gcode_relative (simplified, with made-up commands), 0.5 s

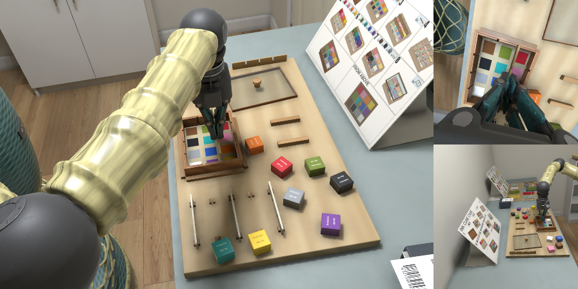R 639 -220 82, -1 0 -100, 98 -18 -1, 2. Camera 499 -866 691, 15 69 -71, 95 -30 -10

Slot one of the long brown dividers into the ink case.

G91 G1 X2.1 Y-0.5 Z-1.5 A0.0 B0.0 C0.4 S0.0
